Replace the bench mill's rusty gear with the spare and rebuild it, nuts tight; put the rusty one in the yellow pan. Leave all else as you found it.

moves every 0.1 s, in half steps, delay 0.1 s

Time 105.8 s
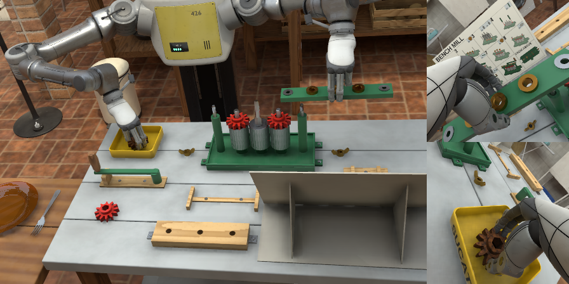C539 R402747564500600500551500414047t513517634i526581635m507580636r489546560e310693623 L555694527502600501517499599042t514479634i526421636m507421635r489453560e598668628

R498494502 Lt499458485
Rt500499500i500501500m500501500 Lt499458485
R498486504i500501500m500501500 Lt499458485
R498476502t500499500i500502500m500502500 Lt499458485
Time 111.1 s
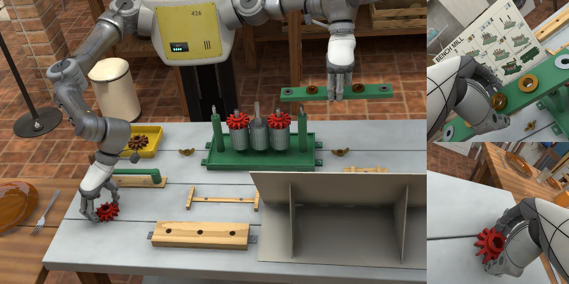C539 R388748491500600500426500433050t513516634i525583635m507582635r489544569e357691582 L555694527502600501517499599042t514479634i527421636m507421635r489453560e598668628

Rt501524495r500500497 Lt500458485
Rt502526495i499486498m499487497r500500497 Lt500458485
Rt502526495r500500497 Lt500458485
Rt502526495r500501497 Lt500458485
Rt502526495r500501497 Lt500458485
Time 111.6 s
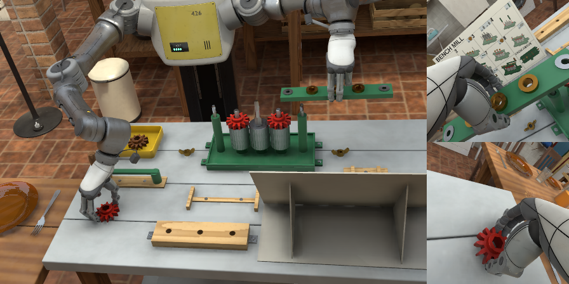C539 R388748491500600500426500433048t513517634i525582635m507581635r489544565e357691582 L555694527501600501517499599042t514479634i527421636m507421635r489453560e598668628

Rt502526495r500501497 Lt500458485
Rt502526495r500501497 Lt500458485
Rt502526495 Lt500458485
Rt501526495r500501498 Lt500458485
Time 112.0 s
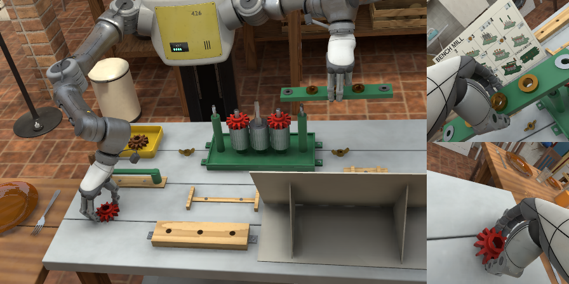C539 R388748491500600500426500433048t513517634i525582635m507581635r489545561e357691582 L555694527501600501517499599042t514479634i527421636m507421635r489453560e598668628

R498498502t501526495r500501499 Lt500458485
R498490504t501526495 Lt500458485
R505476507500498500500t501526494r500501500 Lt500458485
R519456512500494500500t501526495 Lt500458485
R536440518500490500500t501526495 L499488506500500500500t500458485
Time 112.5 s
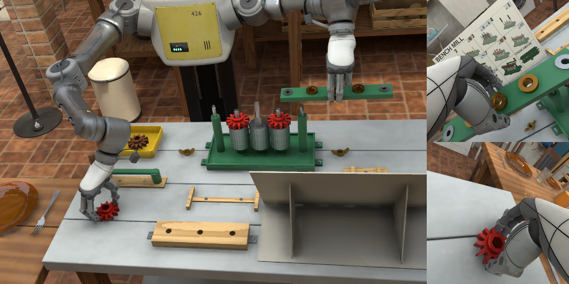C539 R390745491500600500427500431047t513518634i525581635m507581635r489547560e357689582 L555694526502600501517499599042t514479634i527421636m507421635r489453560e598668628

R554426526500486500500t501526495i499486498m500487497e509476493 Lt500458485
R567422531500484500500t501526495 L497490506t500458485
R575426534500482500500t501526495 Lt500458485
R583434537500482500500t501526494 Lt500458485
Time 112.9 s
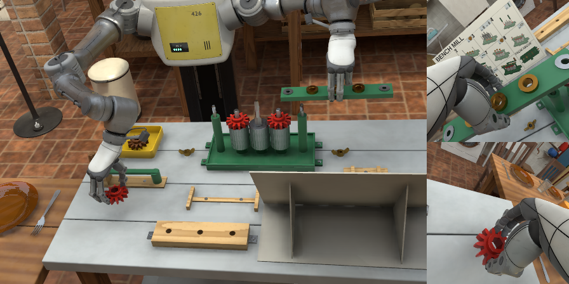C539 R401732496500600500434500425047t513518634i525581636m507580635r489547560e359683582 L555694527501600501517499599042t514479634i527421636m507421635r489453560e598668628

R589444539500484498500t501526494i499487497 Lt500458485
R592452542500484498500t501526494 Lt500458485
R594458542500482500500t501526494 Lt500458485
R594460542500482500500t501526494 Lt500458485
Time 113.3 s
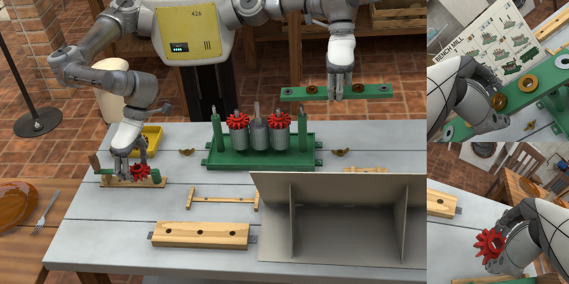C539 R420721504500600500444500417047t513518634i525581636m508580635r489547560e366677579 L555694527501600501517499599042t514479634i527421636m507421635r489453560e598668628

R594462544502484498500t501526494e556486488 Lt500458485
R592462544502484498500t501526494e555490490 L498490504t500458485
R594460542500482500500t501526494 Lt500458485
R594460542500482500500t501526494 Lt500458485
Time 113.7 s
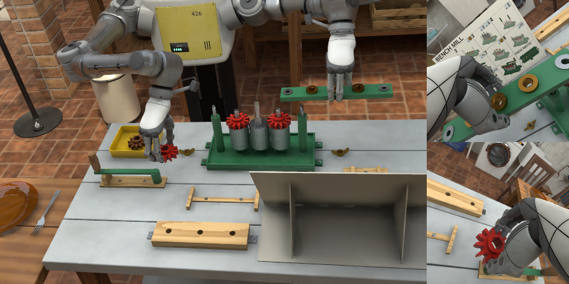C539 R443713513500600500456500410047t513518634i525581635m508580635r489547560e377673577 L555694527502600501517499599042t514479634i527421636m507421635r489453560e598668628

R594460544500484498500t501526494 Lt501458485
R594460544500484498500t501526494 Lt501458485
R594460542500484498500t501526494 Lt501458485
R594460542500482500500t501526494e576486502 Lt501458485
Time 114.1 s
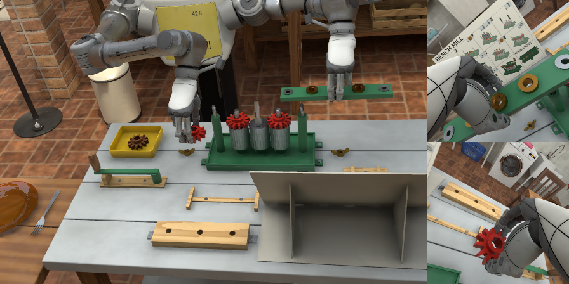C539 R461706520500600501466500406047t513517634i525581635m508580635r489547560e390667577 L555694527502600501517499599042t514479634i527421636m507421635r489453560e598668628

R592460542500484500500t501526494e576486506 Lt501458485
R594462544500484498500t501526494e573474511 Lt501458485
R594460544498482498500t501526494e575458518 Lt501458485
R592462542498482500500t501526494e574464522 Lt501458485
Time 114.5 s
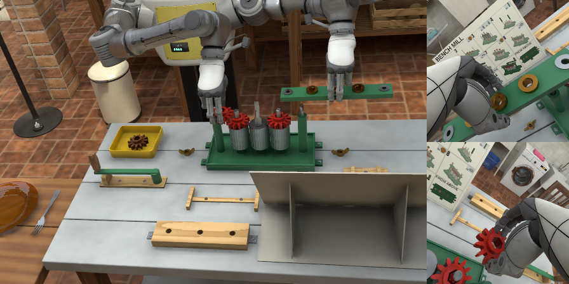C539 R482699528500600501478501403047t513517634i525581635m508580635r489547560e406661579 L555694527502600501517499599042t514479634i527421636m507421635r489453560e598668628

R587468539500482500500t501526494e572478521 Lt501458485
R573480534500484498500t501526495 Lt501458485
R546496525498488498500t501526495 Lt501458485
R521506514t501526495m498487496 Lt501458485
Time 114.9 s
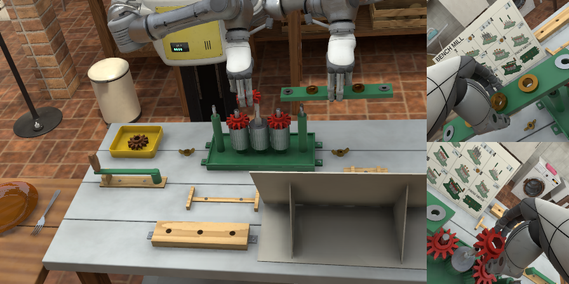C539 R500695535499600501491501400047t513518634i525580635m508580635r489547560e418658582 L556694527501600501517499599042t514479634i527421636m507421635r489453560e598668628

R505502507500498498500t501526495 Lt501458485i497523493
Rt501526495 Lt501458485
Rt501527495i500488498 Lt501458485
R497496506t501527494 Lt501458485
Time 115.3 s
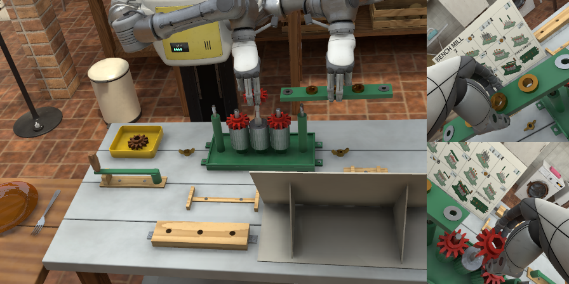C539 R501696536500600501491501400047t513517634i525580635m507580635r489547560e418658582 L555694527501600501517499599042t514479634i527421636m507421635r489453560e598668628

R498498504t501526494 Lt501458485
R496504504502500498500t500526494 Lt501458485
R496514504502502496500t500526494 Lt501458485
R498532504t500527494 Lt501458485
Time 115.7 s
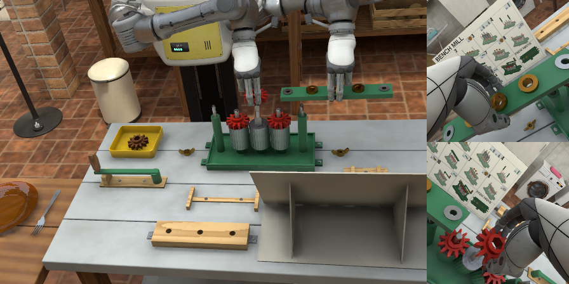C539 R501697536501600502491502400047t513517634i526581636m507580635r489547560e418660582 L555694527501600501517499599042t514479634i527421636m507421635r489453560e598668628

R498546504t500527494 Lt501458485
R498552504t500527494 Lt501458485
R498548504t500527494 Lt501458485
R498540504t500527494 Lt501458485
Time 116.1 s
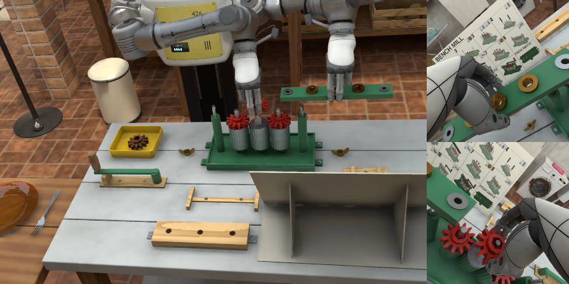C539 R501709536501600502491502400047t513517634i526581636m507580635r489547560e417666580 L555694527501600501517499599042t514479634i527421636m507421635r489453560e598668628

R497530506t500527494 Lt501458485
R497524506t500527494 Lt502458485
R498522504t500527494 Lt502458485
R498520504t500526494 Lt502458485
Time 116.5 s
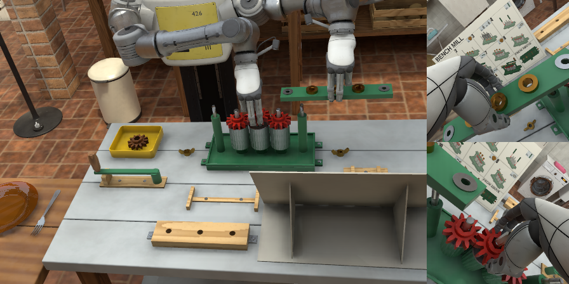C539 R501714536501600502491502400047t513517634i526581636m507580635r489547560e416669580 L555694527501600501517499599042t514479634i527421636m507421635r489453560e598668628

R496514504t500526494 Lt502458485
R496504504t500526494 Lt502458485
Rt500526494 Lt502458485
R498500504t500526494 Lt502458485
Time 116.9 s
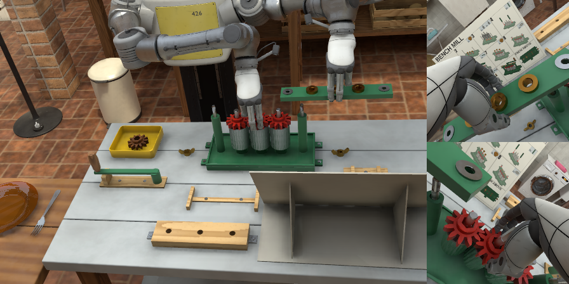C539 R501717536502600502491502400047t513517634i526581636m507580635r489547560e416670579 L555694527501600501517499599042t514479634i527421636m507421635r489453560e598668628

Rt500526494 Lt502458485
R498500504t500516498i500492499m500492498 Lt502458485
Rt500503500i500499500m500499500 Lt502458485
R498498504t500499500i500501500m500501500 Lt502458485
Ri500501500 Lt502458485
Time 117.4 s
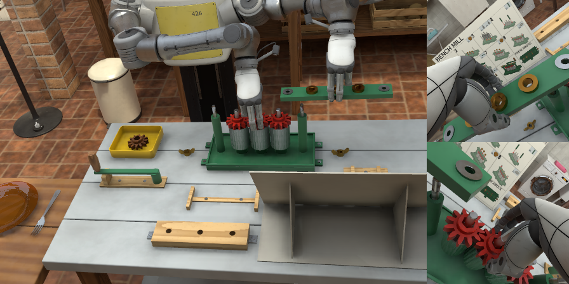C539 R501717536502600502490502400049t513516634i526581636m507581635r489547560e416670579 L555694527501600501517499599042t514479634i527421636m507421635r489453560e598668628

R498492504t500500499i500501500m500501500 Lt502458485
R498476504t500500499i500501500 Lt502458485
R494458503t500497500i500504500m500504500e504492502 L494490503t502458485
R483444506500500496500t499495500i500508500m499509500r500498504e492484499 L485490507t502458485
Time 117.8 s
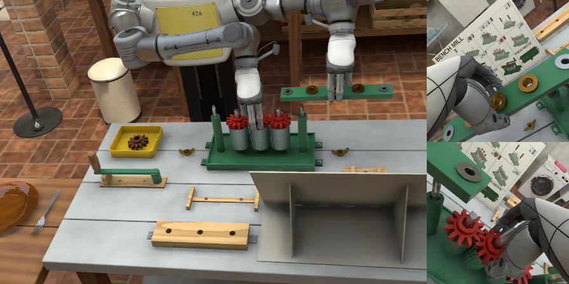C539 R501715536501600502491502400052t513515633i526583636m507582635r489547560e416669580 L555694527501600501517499599042t514479634i527421636m507421635r489453560e598668627

R473444507499502492500t499492501i500510500m500511500r500499505 L469490509t502458485
R463454510497502488500i500508500m500509500r500499506 L444490512t502458485
R446466513496504481500r500499506 L424492514t502458485
R418466516495506473500r500499505 L408492517500498502500t502458485
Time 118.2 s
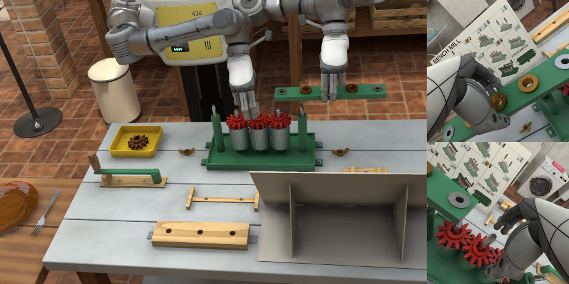C539 R494704537510599500489501401072t511506634i526594636m507594635r489545567e405666578 L545694529501600501517499599042t514479634i527421636m507421635r489453560e596670624

R397460520495506467500t500501500r500498504e364520490 L400492518t502458485
R389460521495506467500e363530498 L395492520t502458485
R401466520497506472500 L395492520t502458485
R428476515498504482500r500500501 L399494520502500502500t502458485
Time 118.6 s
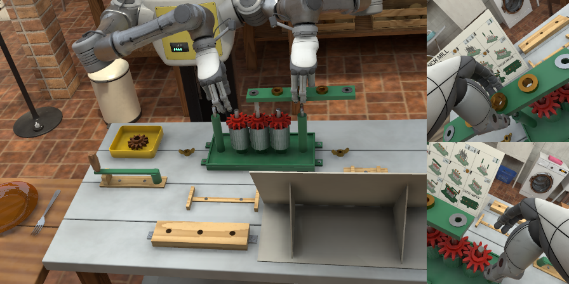C539 R476697540530595495485499401072t511507634i526594636m507595635r489543571e377670578 L527695531501600501516499599042t514479634i527422636m507421635r489453560e592674612

R459484510499502490500 L404494518t502458485e462510436
R483492506 L414494517500500502500t502458485
L430492515500500502500t503458485
L451492511t503458485
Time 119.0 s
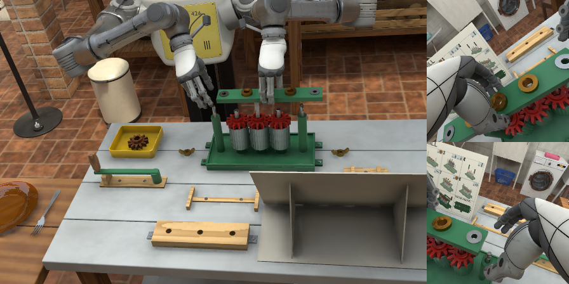C539 R469695541537593494484500401071t511507634i526594636m507595635r489543571e371671579 L508695535500600501515499599042t514479634i527422636m507421635r489453560e584676600

L471492507t503458485
L487492505t503458485
Lt503458485
L498490504t503458485
